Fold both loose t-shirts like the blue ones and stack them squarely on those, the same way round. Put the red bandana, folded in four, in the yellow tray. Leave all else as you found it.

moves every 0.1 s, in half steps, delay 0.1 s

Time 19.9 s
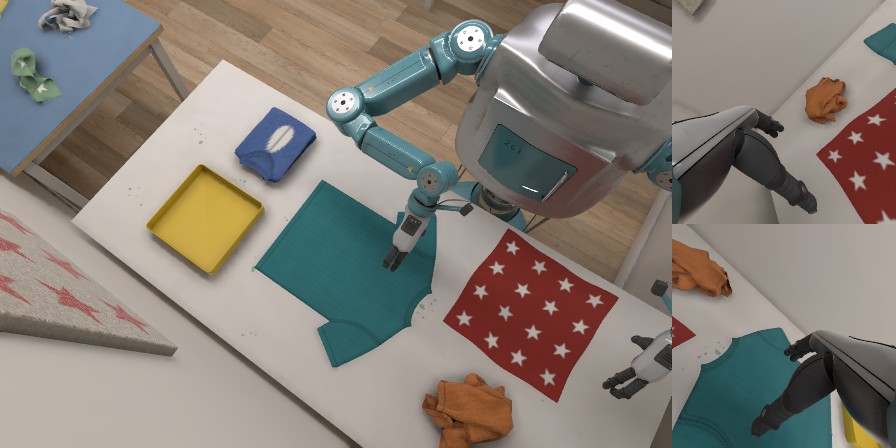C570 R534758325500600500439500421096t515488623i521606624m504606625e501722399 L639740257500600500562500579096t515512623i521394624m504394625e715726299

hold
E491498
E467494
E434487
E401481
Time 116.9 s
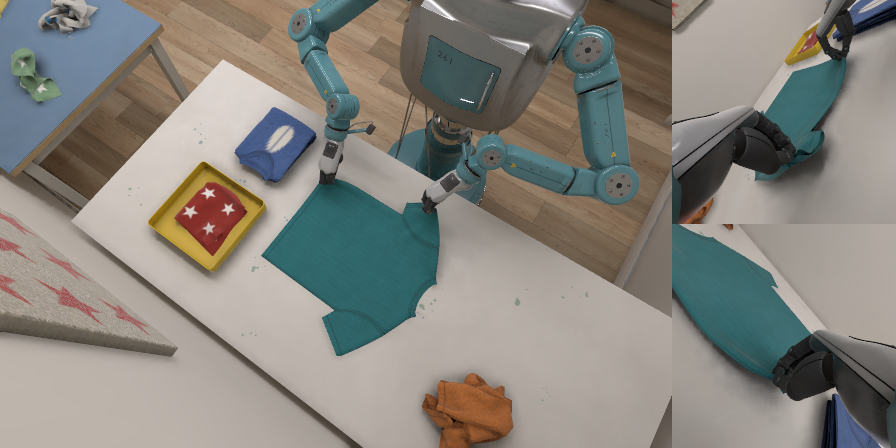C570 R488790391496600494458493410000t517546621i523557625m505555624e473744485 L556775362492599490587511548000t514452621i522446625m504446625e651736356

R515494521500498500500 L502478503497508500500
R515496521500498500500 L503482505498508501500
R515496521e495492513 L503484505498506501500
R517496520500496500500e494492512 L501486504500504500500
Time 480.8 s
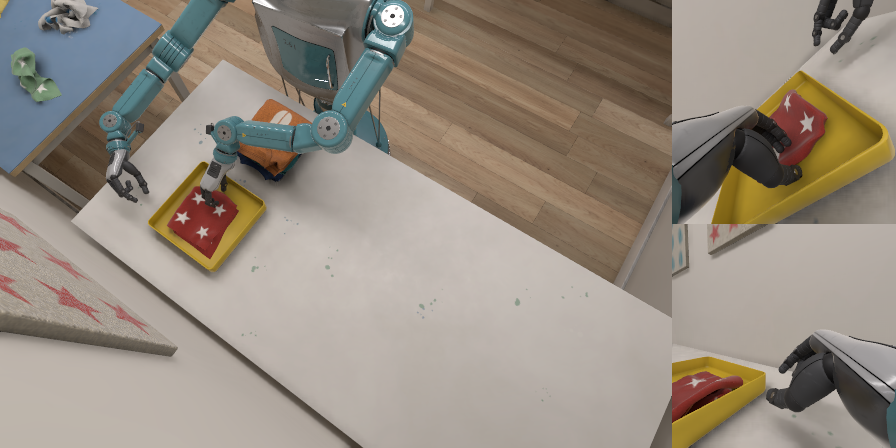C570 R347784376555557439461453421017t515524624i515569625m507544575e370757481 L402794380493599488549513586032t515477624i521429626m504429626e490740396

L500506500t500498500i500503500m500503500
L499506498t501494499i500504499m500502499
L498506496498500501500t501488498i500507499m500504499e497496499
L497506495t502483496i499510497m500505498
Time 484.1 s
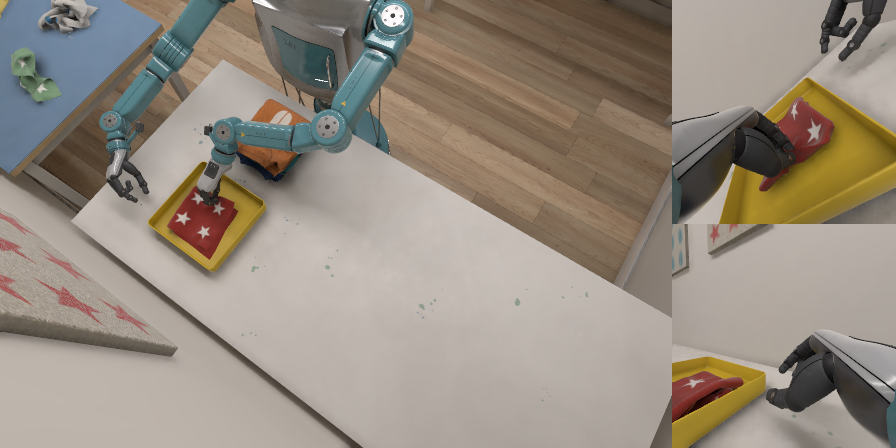C570 R347784376555557439461453421017t515524624i515569625m507544575e370757481 L400789376490598483549520585000t516457622i521443625m505446623e490737395

L492462490495500503500
L492462490493500504500e499478494
L494462489491502505500
L493462488491502505500
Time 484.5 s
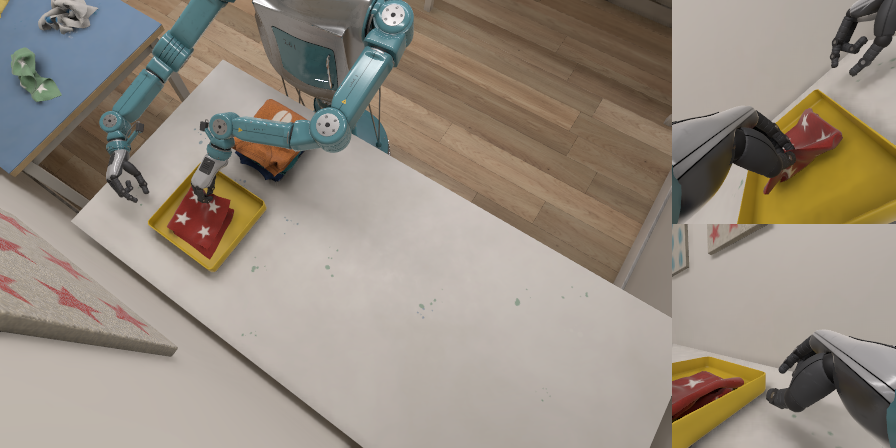C570 R347784376555557439461453421017t515524624i515569625m507544575e370757481 L399781374487597478548525584000t516457622i521443625m505446623e490733394

L491462484491504505500
L489464483491504505500
L489464483491502505500
L489464483492502507500
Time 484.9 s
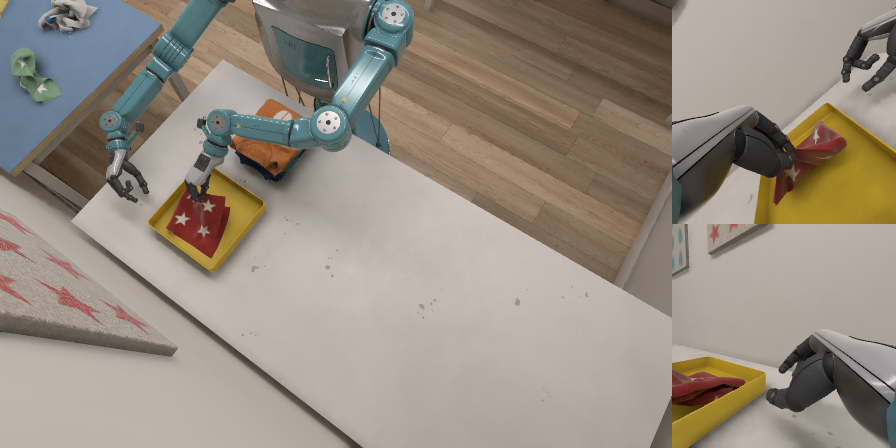C570 R347784376555557439461453421017t515524624i515569625m507544575e370757481 L397773371483595472549532581000t516457622i521443625m505446623e490730393

L488466482492504507500
L487466480489504506500
L487466480489504506500e495480498
L486468483490504508500
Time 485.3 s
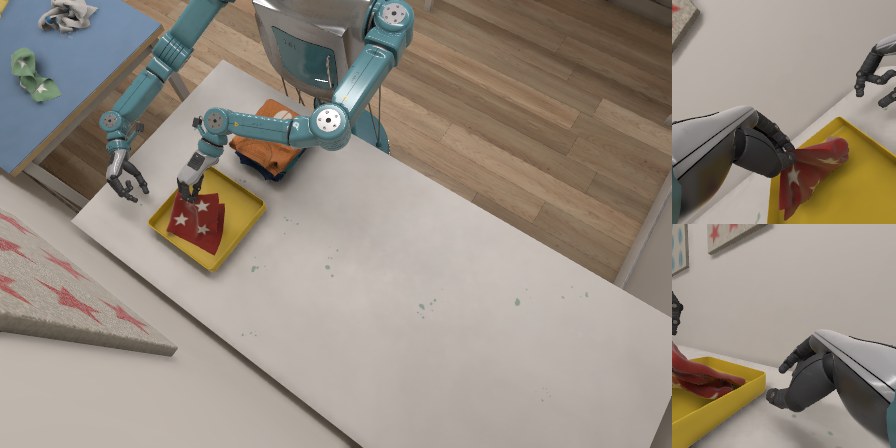C570 R347784376555557439461453421017t515524624i515569625m507544575e370757481 L394765367479592466550540577000t516457622i521443625m505446623e490726392

L487470480490502508500
L486470478490502508500
L484470479489504508500m500502499
L484472479489504508500
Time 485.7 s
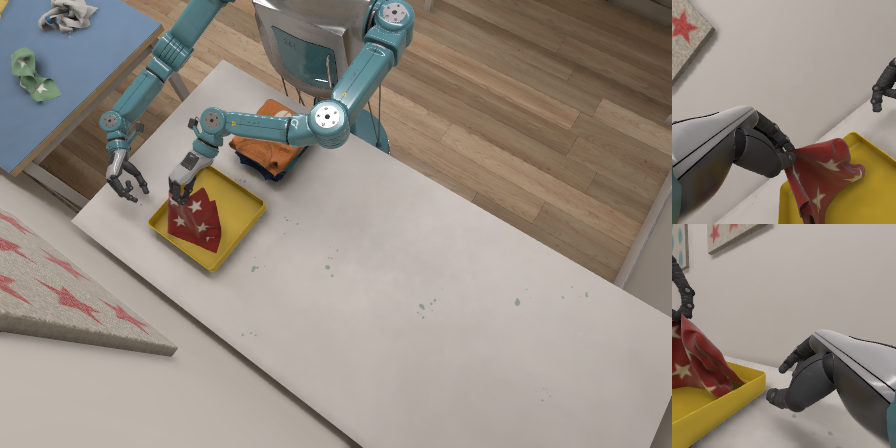C570 R347784376555557439461453421017t515524624i515569625m507544575e370756481 L391759362473588461549548573000t516457622i521443625m505446623e489724392

L486474478489504506500
L488478482491504505500
L490482485494502506500
L492488489496502505500
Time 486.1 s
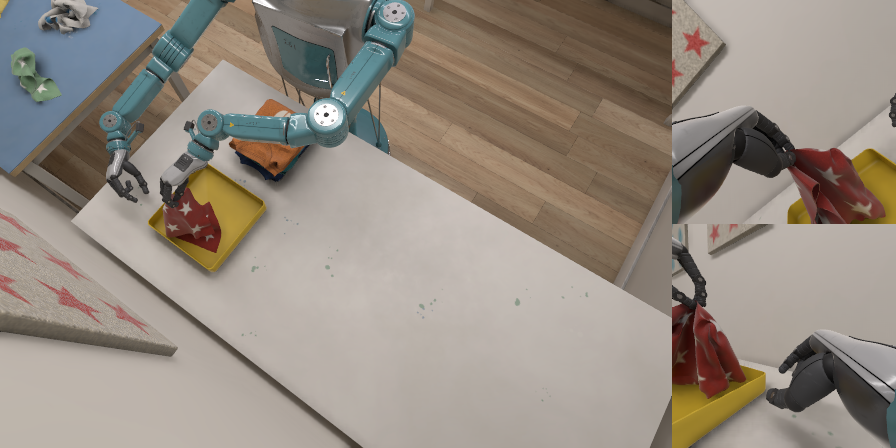C570 R347784376555557439461453421017t515524624i515569625m507544575e370756481 L388753358468584455549555568000t516457622i521443625m505446623e489723393

L492490490495502503500
L497494495496500502500
hold
hold
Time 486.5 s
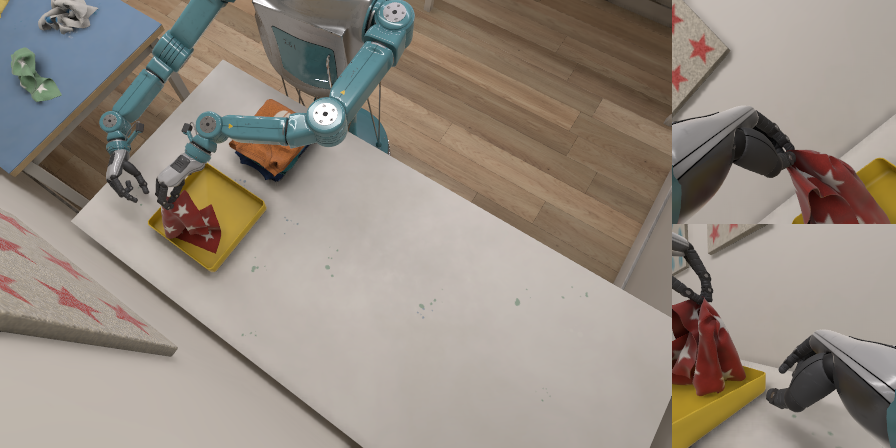C570 R347784376555557439461453421017t515524624i515569625m507544575e370756481 L386752356466582453548557566000t516457622i521443625m505446623e488723393

hold
hold
hold
hold
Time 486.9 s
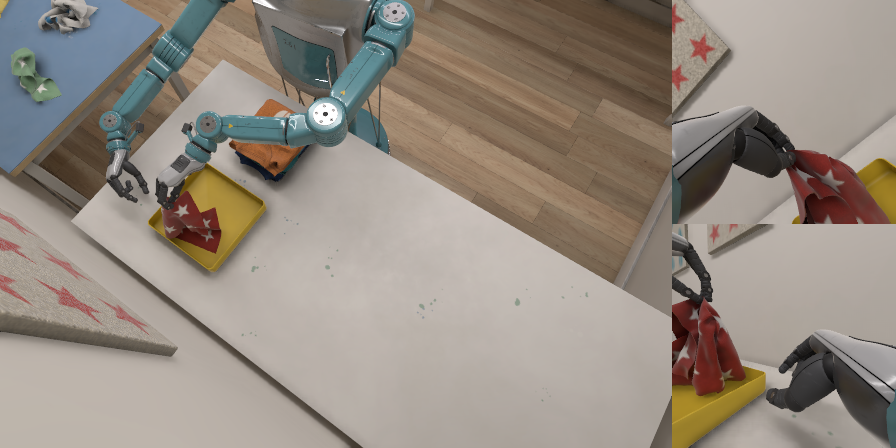C570 R347784376555557439461453421017t515524624i515569625m507544575e370756481 L386752356466582454548557566000t516457622i521443625m505446623e488723393

hold
hold
hold
hold
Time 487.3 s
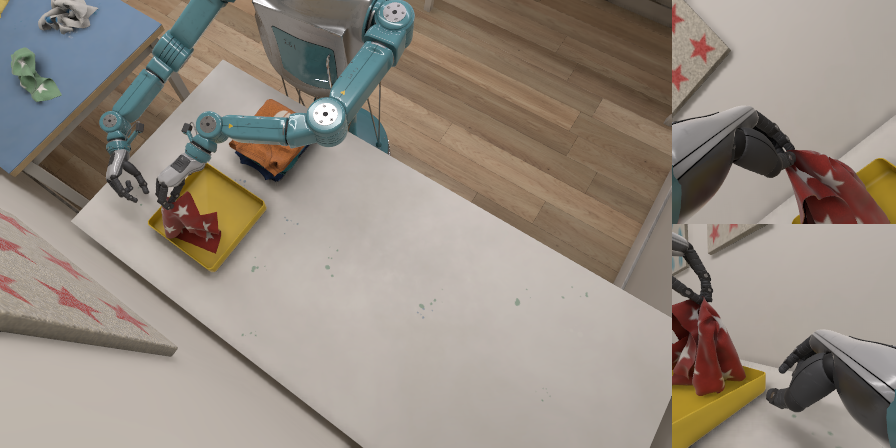C570 R347784376555557439461453421017t515524624i515569625m507544575e370756481 L386752356466582454548557566000t516457622i521443625m505446623e488723393

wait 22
R500496504502500504500i500501500 L498496501
R502490508503500505500t501497500i500503500 L498494501
R500486513505500509500 L500490500
R503482519506500511500t500497500i500503500 L502486499
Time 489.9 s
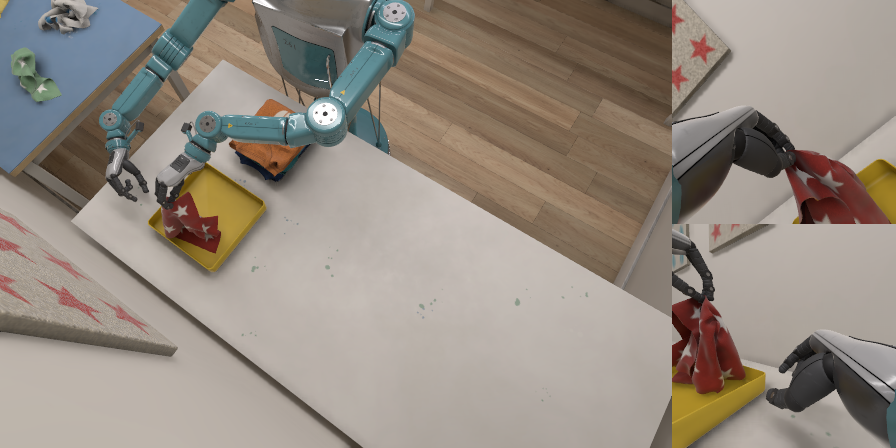C570 R348783378553560440462453420019t515523624i515571625m507544575e368757484 L386751356466582454548557566000t516457622i521443625m505446623e488723393

R506476524507502512500t500497500i500503500e471492555 L502482499
R508472527509502516500t500497500i500503500 L501480502
R509470534510502518500t500496500i500504500 L503478501e503482496
R510468535510502518500 L503478501e504480495
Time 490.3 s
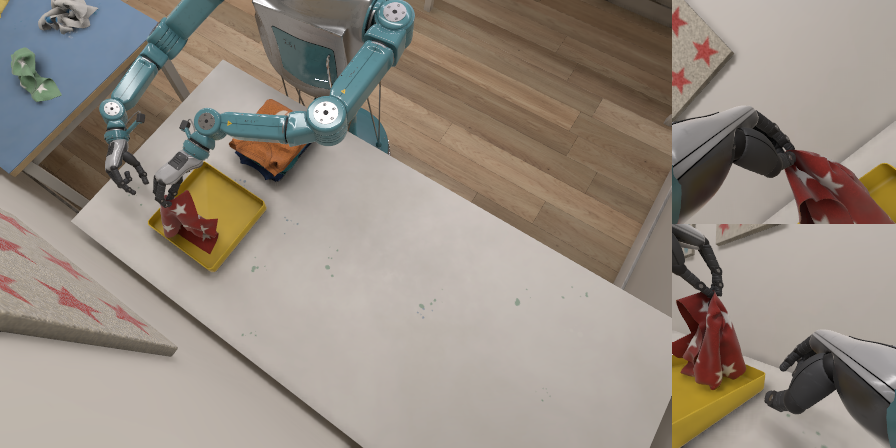C570 R348778383546568443466454418024t515520624i515574625m507544575e361754497 L386747356466582454548557566000t516457622i521443625m505446623e488720392

R513468536510500518500t500495500i500505500 L504478500
R516470537511500519500t500497500i500502500 L505478502
R517470539511502519500t500494500i500505500 L505478502
R517470539510502518500t500498500i500502500 L505480502
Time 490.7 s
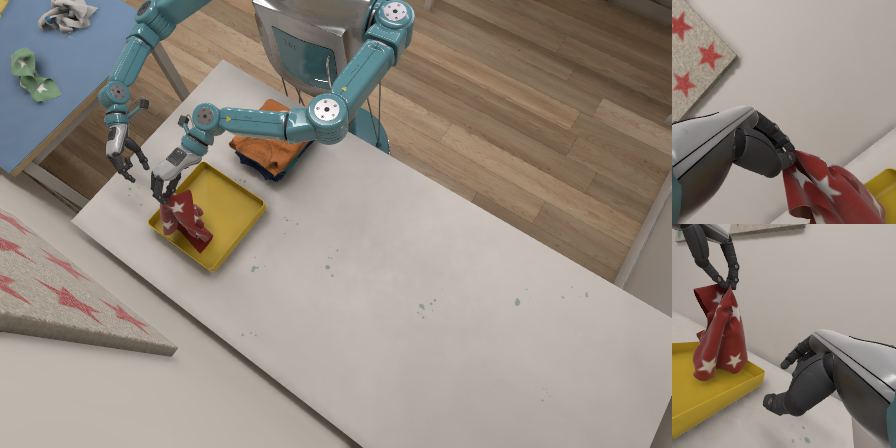C570 R351772391534578448472456415031t515515624i515578625m507544575e355745508 L387742356466582454548557566000t516457622i521443625m505446623e489717391

R518472538510502518500t500494500i500506500 L504480500
R521474539511500517500t500498500i500502500 L505480502
R522474540513500516500t500493500i500507500 L506478503500504500500
R522472540512500514500t500498500i500502500 L506478503500506500500
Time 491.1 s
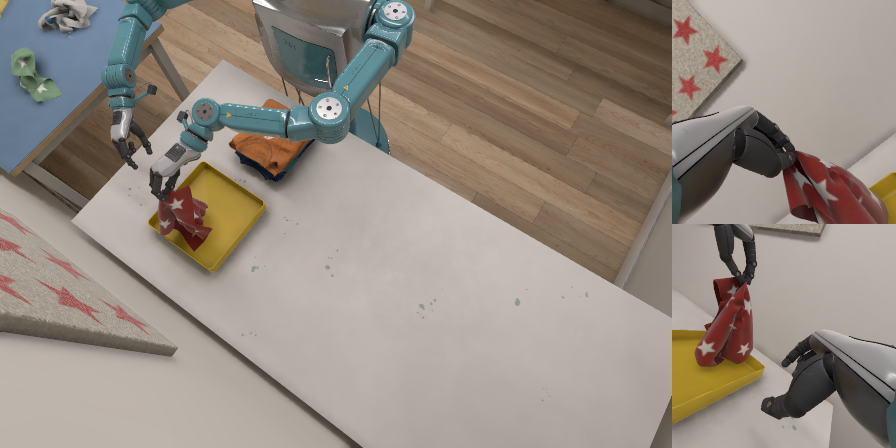C570 R354767400523586454476459412038t515511624i515583625m507544575e352737516 L389738357466582454548557566000t516457622i521443625m505446623e491715390

R525474541514500513500t500493500i500506500 L509480500500506500500
R526476543514500513500t500498500i500502500 L511482503500506500500
R527476545513500511500t500493500i500507500 L513482502500506500500
R529476545514500513500t500498500i500502500 L513482502500506500500
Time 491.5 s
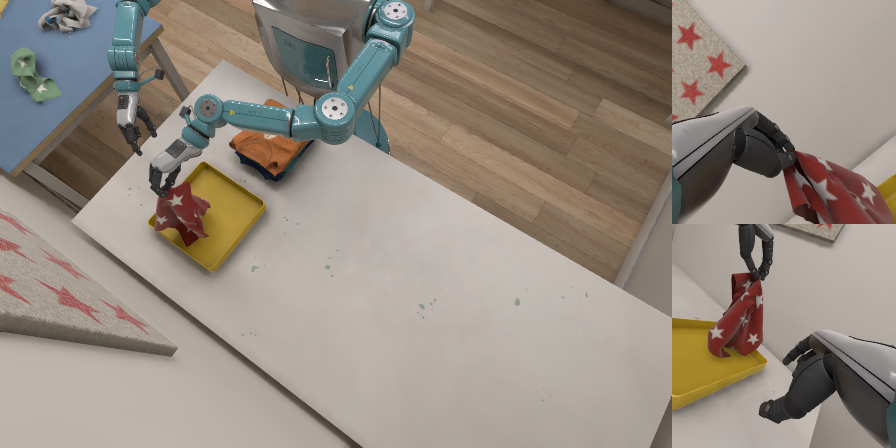C570 R359761409514592462479465408046t515505624i515588625m507544575e351731522 L391734357464582455551557564000t516457622i521443625m505446623e494714388

R530478547514500513500t500493500i500507500 L514482504
R530478547514500513500t500497500i500502500 L516482505500504500500
R531480545513502511500t500492500i500507500 L516484505500506500500e520484491
R530482543513502511500t500497500i500502500 L515486503502506499500
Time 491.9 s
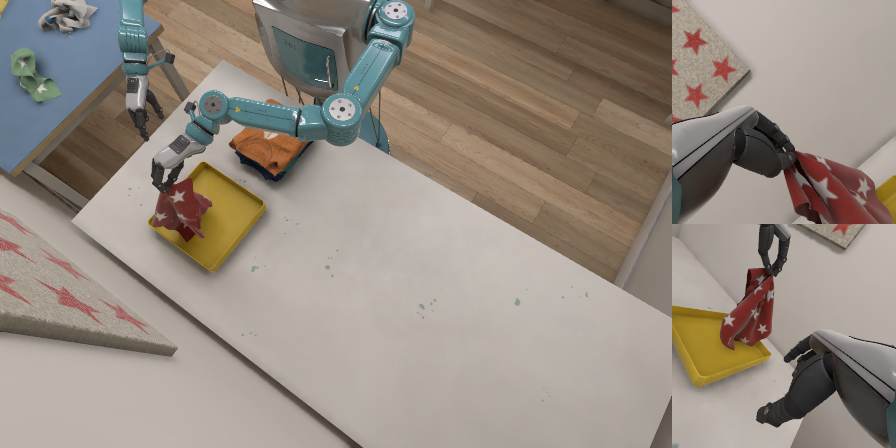C570 R365757419505596471482472406055t515499624i515594626m507544575e351726527 L394730358462582456553558562000t516457622i521443625m505446623e499711387

R527486538510500510500t500493500i500507499 L513488502502504499500
R524490532509498509500t500497500i500503500 L510490501500504500500
R518492524507500505500t500495499i500506499 L508492502
R512494518506500503500 L505494502500502500500
